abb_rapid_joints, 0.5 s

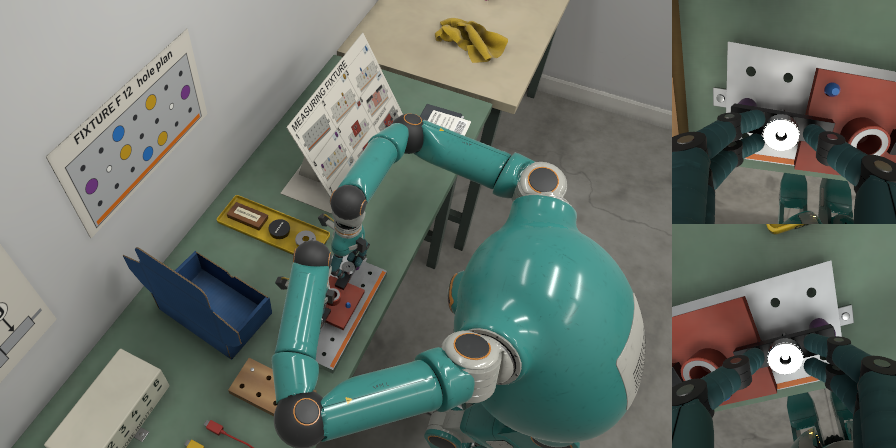R joints 117 33 -64 99 96 -100 -165, 423 46 78, 0 0 -100, -22 -98 0, 33, tips 0 -25 146, 12 25 147, -12 25 147. L joints 107 78 -63 123 103 -94 167, 424 203 77, 0 0 -100, 11 -99 0, 32, tips 0 25 145, 12 -24 146, -12 -24 147. Torso joints 388. Base. Camera 81 766 1272, 28 -54 -79, -89 -45 -1
T_ROB_R: MoveAbsJ [116.5,32.7,-64.3,99.3,95.5,-100.2,-164.9], vmax, fine, tool0;
T_ROB_R: g_MoveTo 33.1;
T_ROB_R: Set_thumb [0.0,-25.5,145.8];
T_ROB_R: Set_index [11.5,24.7,147.0];
T_ROB_R: Set_middle [-11.5,24.7,146.8];
T_ROB_L: MoveAbsJ [106.8,77.9,-63.0,122.7,103.0,-94.5,167.0], vmax, fine, tool0;
T_ROB_L: g_MoveTo 32.1;
T_ROB_L: Set_thumb [0.0,25.2,145.4];
T_ROB_L: Set_index [11.5,-23.9,146.4];
T_ROB_L: Set_middle [-11.5,-24.2,146.6];
Set_torso [388.2];
Set_base [0.0,0.0,0.0];

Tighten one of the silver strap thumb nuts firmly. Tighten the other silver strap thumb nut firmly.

T_ROB_R: MoveAbsJ [116.9,32.9,-64.5,99.2,95.9,-99.9,-145.7], vmax, fine, tool0;
T_ROB_R: g_MoveTo 8.6;
T_ROB_R: Set_thumb [0.0,-20.0,145.4];
T_ROB_R: Set_index [11.5,16.6,147.0];
T_ROB_R: Set_middle [-11.5,16.8,146.9];
T_ROB_L: MoveAbsJ [107.2,78.2,-63.1,122.9,103.1,-94.4,147.8], vmax, fine, tool0;
T_ROB_L: g_MoveTo 18.5;
T_ROB_L: Set_thumb [0.0,18.3,145.4];
T_ROB_L: Set_index [11.5,-16.5,146.4];
T_ROB_L: Set_middle [-11.5,-19.1,146.7];
Set_torso [387.3];
Set_base [0.1,-0.1,0.0];
